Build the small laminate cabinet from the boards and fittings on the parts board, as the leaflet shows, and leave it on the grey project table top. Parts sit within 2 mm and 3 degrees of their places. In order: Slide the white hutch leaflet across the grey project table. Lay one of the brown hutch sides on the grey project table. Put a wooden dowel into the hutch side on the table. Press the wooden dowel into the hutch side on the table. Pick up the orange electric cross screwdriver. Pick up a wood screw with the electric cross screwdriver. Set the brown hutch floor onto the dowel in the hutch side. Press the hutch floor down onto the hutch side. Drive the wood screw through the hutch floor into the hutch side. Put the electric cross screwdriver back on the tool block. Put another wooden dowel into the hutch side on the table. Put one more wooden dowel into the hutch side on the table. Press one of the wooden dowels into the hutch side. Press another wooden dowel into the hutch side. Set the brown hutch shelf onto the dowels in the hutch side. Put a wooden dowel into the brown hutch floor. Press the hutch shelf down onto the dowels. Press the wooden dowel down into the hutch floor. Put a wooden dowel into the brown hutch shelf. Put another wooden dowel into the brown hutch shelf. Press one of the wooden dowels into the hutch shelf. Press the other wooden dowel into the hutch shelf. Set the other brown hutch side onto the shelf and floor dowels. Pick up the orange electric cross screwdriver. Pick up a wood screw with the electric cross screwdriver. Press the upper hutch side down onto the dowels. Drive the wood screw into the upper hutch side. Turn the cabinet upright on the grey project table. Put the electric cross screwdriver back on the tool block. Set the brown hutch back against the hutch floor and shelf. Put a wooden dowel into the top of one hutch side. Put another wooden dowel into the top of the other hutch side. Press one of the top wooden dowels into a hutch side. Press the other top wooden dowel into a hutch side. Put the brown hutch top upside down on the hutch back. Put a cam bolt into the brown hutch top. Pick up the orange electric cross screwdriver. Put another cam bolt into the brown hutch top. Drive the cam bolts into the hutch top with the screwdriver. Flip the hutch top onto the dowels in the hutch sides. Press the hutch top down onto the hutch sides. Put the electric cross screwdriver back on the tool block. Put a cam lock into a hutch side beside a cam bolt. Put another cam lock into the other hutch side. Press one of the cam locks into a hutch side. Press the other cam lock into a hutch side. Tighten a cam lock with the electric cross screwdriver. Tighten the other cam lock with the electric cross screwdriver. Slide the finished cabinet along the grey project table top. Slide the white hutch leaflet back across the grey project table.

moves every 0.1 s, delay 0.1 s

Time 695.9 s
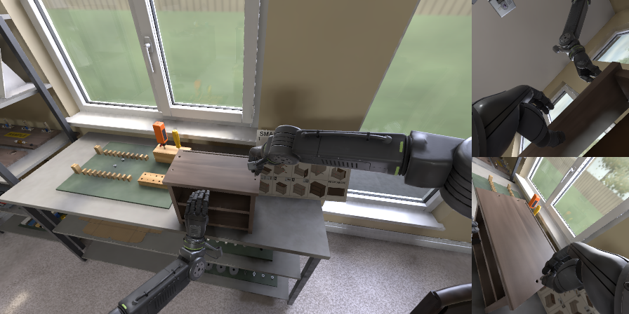C540 R518607361498600505467494594001t512533604i520546604m505547604r492534552l482533547e585546293 L479625349515479597496598522040t513487605i518434605m503434605r490433602l477432591e429626259 E510540

hold
hold
hold
R501499499
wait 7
R500501498
R500503498
R500505498
R500506498
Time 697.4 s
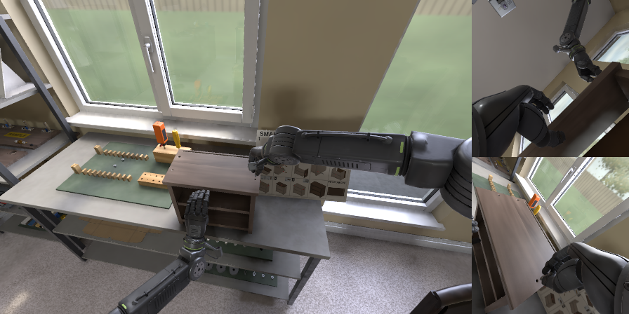C540 R518607361498600505467494594001t512533604i520546604m505547604r492534552l482533547e586546293 L479625349515479597496598522040t513487605i518434605m503434605r490433602l477432591e429626259 E510540

R500506499
R500505499
R500504499
hold
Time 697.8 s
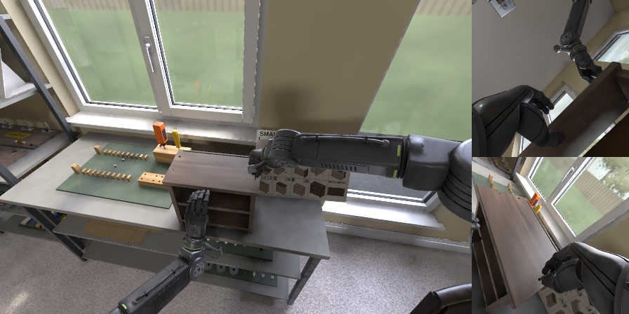C540 R518610361498600505467494594001t512533604i520546604m505547604r492534552l482533547e585547293 L479625349515479597496598522040t513487605i518434605m503434605r490433602l477432591e429626259 E510540

R501501499
R501501500
R501501500
R500501500
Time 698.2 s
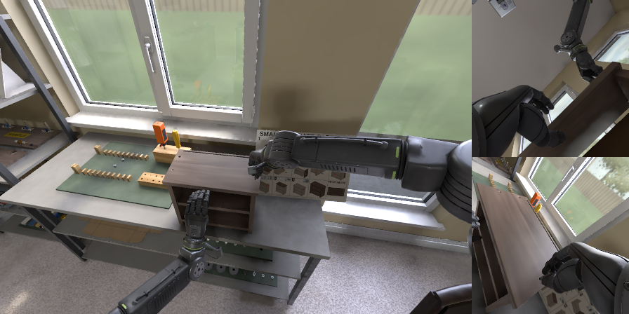C540 R518610361498600505467494594001t512533604i520546604m505547604r492534552l482533547e586548293 L479625349515479597496598522040t513487605i518434605m503434605r490433602l477432591e429626259 E510540

R500501500
hold
R500501499
hold
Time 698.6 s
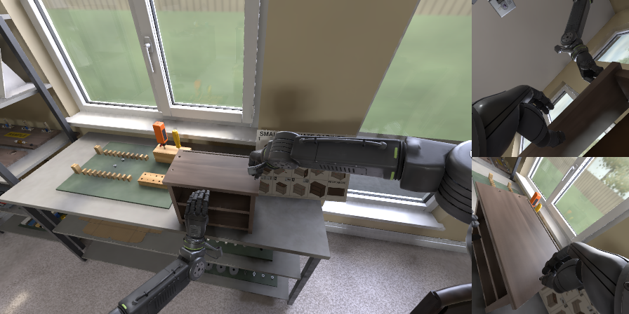C540 R518611362498600505467494594001t512533604i520546604m505547604r492534552l482533547e585548293 L479625349515479597496598522040t513487605i518434605m503434605r490433602l477432591e429626259 E510540

hold
hold
hold
hold
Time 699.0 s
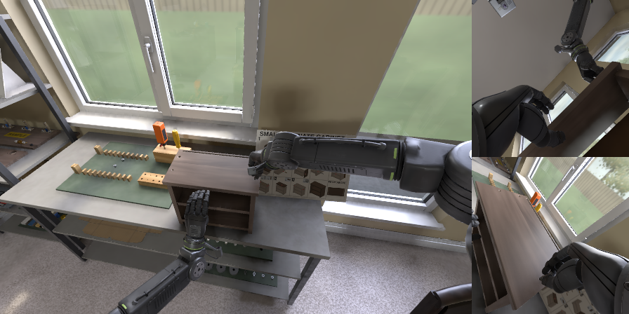C540 R518611361498600505467494594001t512533604i520546604m505547604r492534552l482533547e585548294 L479625349515479597496598522040t513487605i518434605m503434605r490433602l477432591e429626259 E510540

hold
hold
hold
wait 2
Rt500499500i500501500m500501500
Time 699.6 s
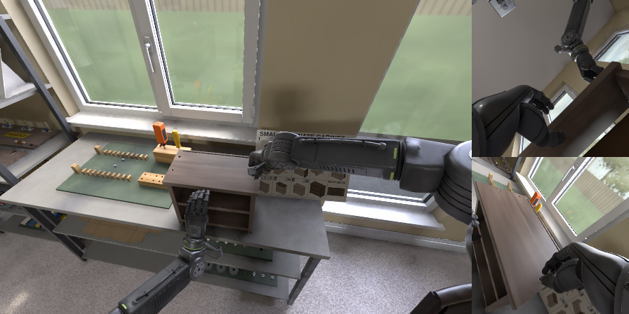C540 R518611361498600505467494594001t512533604i520546604m505547604r492534552l482533547e585548294 L479625349515479597496598522040t513487605i518434605m503434605r490433602l477432591e429626259 E510540

hold
Rt500498500i500503500m500502500
Rt500497500i500503500m500503500
Rt500493500i500506500m500506500r500500501l500500501
Rt501491500i500507501m500507501r500500502
Ri500506501l500500501
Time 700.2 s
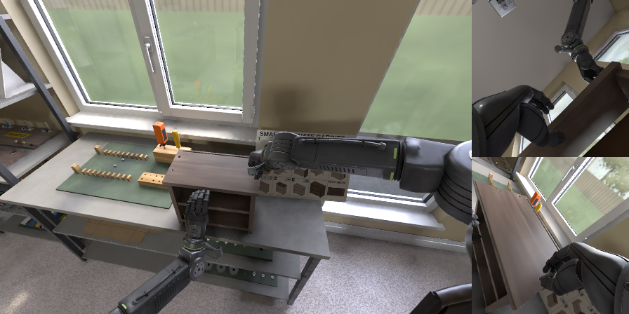C540 R518611361498600505467494594008t512529604i520550604m505551604r492534553l482533548e585548293 L479625349515479597496598522040t513487605i518434605m503434605r490433602l477432591e429626259 E510540

Rm500503501l500500501
Rr500500501l500500502
Rm500501500
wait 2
R501491498
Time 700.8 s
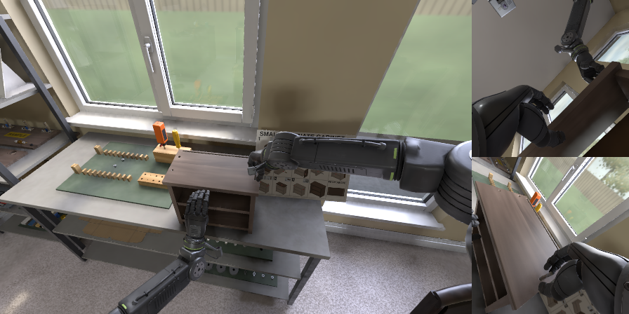C540 R518611361498600505467494594021t513522604i520556605m505556605r492533555l482533550e585548293 L479625349515479597496598522040t513487605i518434605m503434605r490433602l477432591e429626259 E510540

R501483498e500489499
R501478498e502485497
R500480497
R500484498
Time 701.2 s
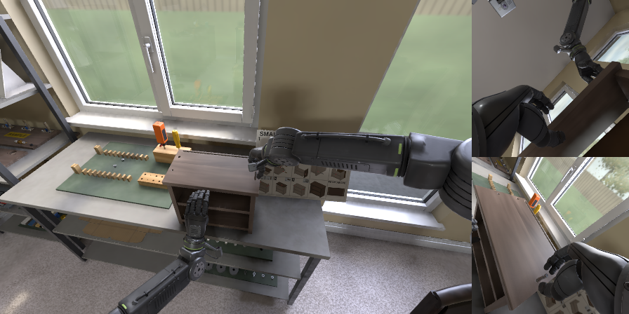C540 R518608361498600505467494594021t513522604i520556605m505557605r492533555l482533550e586546293 L479625349515479597496598522040t513487605i518434605m503434605r490433602l477432591e429626259 E510540

R500488498
hold
R501496498
hold
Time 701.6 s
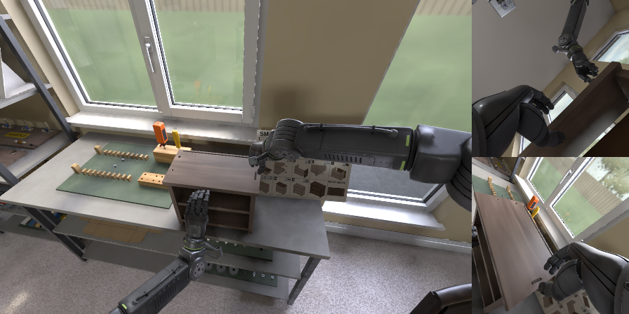C540 R518603361498600505467494594021t513522604i520556605m505557605r492533555l482533550e586543292 L479625349515479597496598522040t513487605i518434605m503434605r490433602l477432591e429626259 E510540

hold
R500499499
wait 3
R509498494504496496500 L498483489
R518496490509492491500 L497467480
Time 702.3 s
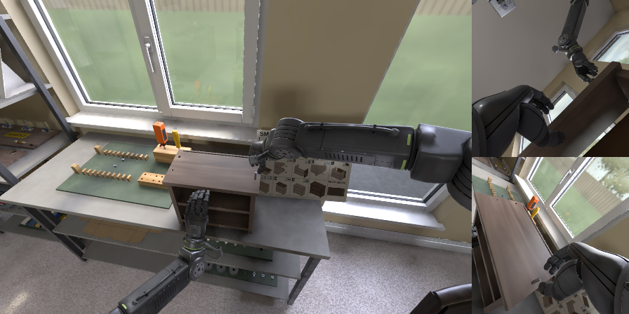C540 R518603361498600505467494594021t513522604i520556605m505557605r492533555l482533550e586543292 L479625349515479597496598522040t513487605i518434605m503434605r490433602l477432591e429626259 E510540

R525495486513489488500 L495454472
R527494484514488487500 L495449469
R528495484514488487500 L495448468e474491476
R528496485513489487500 L496451470
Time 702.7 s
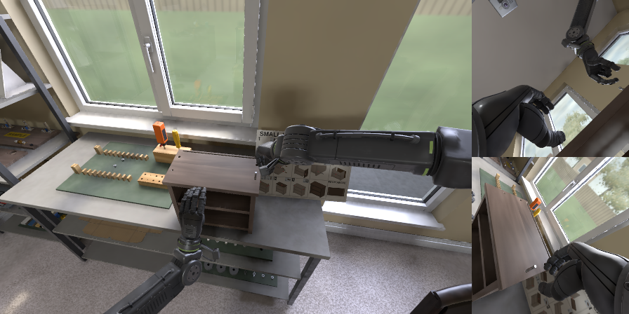C540 R525601358508598518456488589021t513522604i520556605m505557605r492533555l482533550e592541289 L477613343515480597496598521040t513487605i518434605m503434605r490433602l477432591e421625251 E510540

R528496486513489487500e524495482 L497465479
R528496486513489486500e524496481 L498481488
R528495486514488486500e524498480
R527496486514488487500e524500479
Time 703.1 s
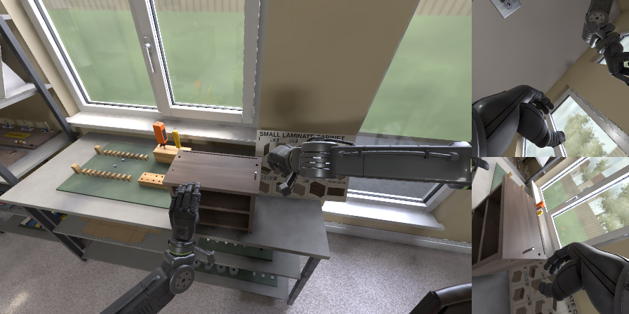C540 R535600354519592534443482580021t513522604i520556605m505557605r492533555l482533550e601540283 L476600335515480597496598521040t513487605i518434605m503434605r490433602l477432591e415623245 E510540

R525496487512489488500
R521497488510491490500
R516498490508493492500
R511498493506495494500
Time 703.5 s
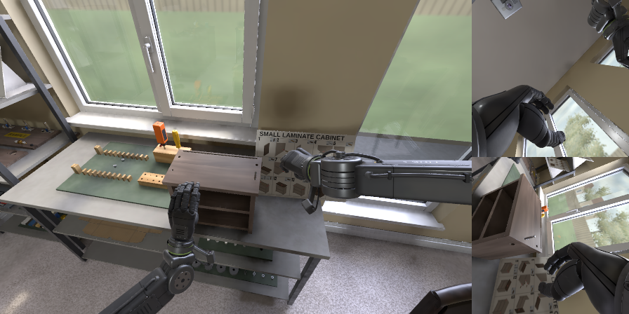C540 R543598351526582550430480569021t513522604i520556605m505557605r492533555l482533550e608540276 L476600335515479597496598522040t513487605i518434605m503434605r490433602l477432591e415623245 E510540

R507499496
R504499497
hold
L500499499
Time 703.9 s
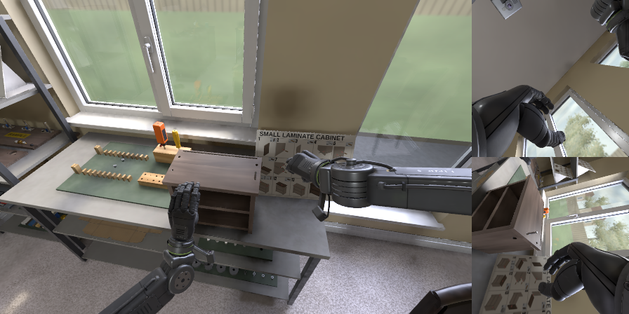C540 R546598349528578556426480565021t513522604i520556605m505557605r492533555l482533550e611540273 L476600335515479597496598522040t513487605i518434605m503434605r490433602l477432591e415623245 E510540

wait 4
R499499500 L500500499
hold
hold
R499500499
hold
hold
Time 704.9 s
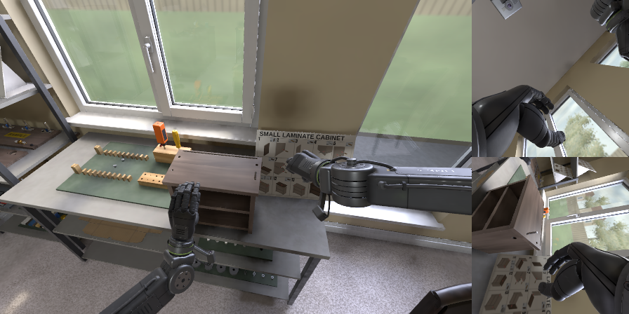C540 R546598349528578556426481565021t513522604i520556605m505557605r492533555l482533550e611540273 L476600335515479597496598522040t513487605i518434605m503434605r490433602l477432591e415623245 E510540

hold
B500501500
B501505500
B503511500
B505517500
B506523500
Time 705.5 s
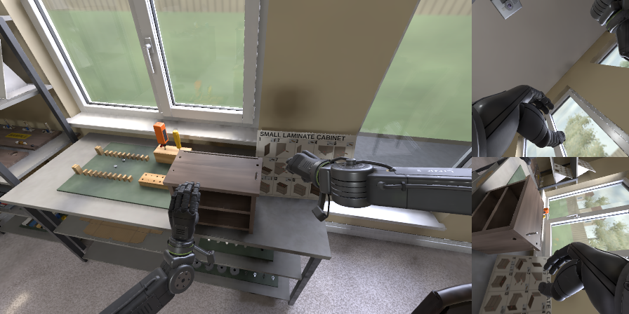C540 R546598350528578556426480565021t513522604i520556605m505557605r492533555l482533550e610541274 L476600335515479597496598522040t513487605i518434605m503434605r490433602l477432591e414623246 E510540

B508529500
B509535500
B510540500
R499499499 B512545501
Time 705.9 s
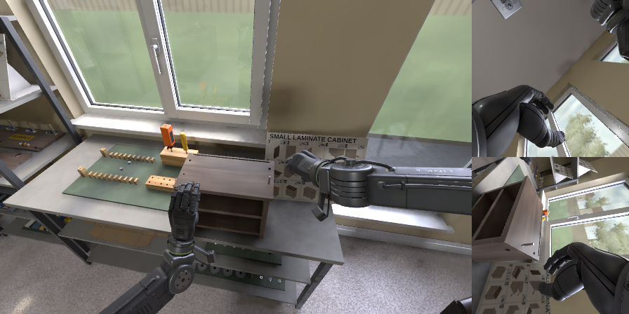C540 R546598350528578556426480565021t513522604i520556605m505557605r492533555l482533550e610541273 L476600335515479597496598522040t513487605i518434605m503434605r490433602l477432591e415623245 E510540

B513550501
B514554500
B515558500
B517561500
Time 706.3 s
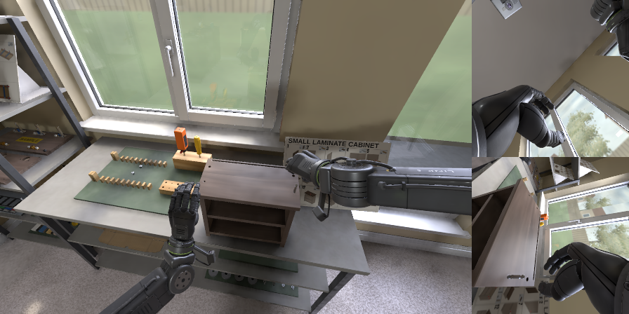C540 R546598349528578556426480565021t513522604i520556605m505557605r492533555l482533550e611540273 L476600335515479597496598522040t513487605i518434605m503434605r490433602l477432591e415623245 E510540

B517565500
L499500500 B518568500
B518570501
B519571501
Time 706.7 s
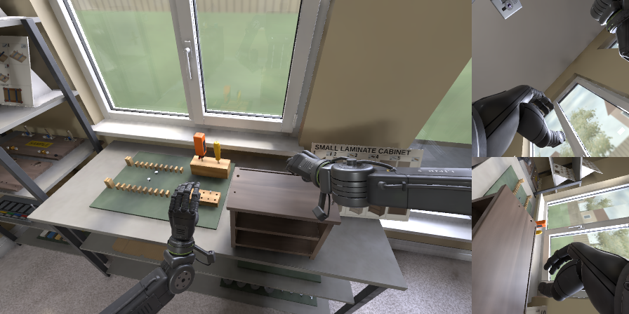C540 R546598349528578556426480565021t513522604i520556605m505557605r492533555l482533550e611540273 L476600335515479597496598522040t513487605i518434605m503434605r490433602l477432591e415623245 E510540

B519573501
B520574500
B520574500
B520574500
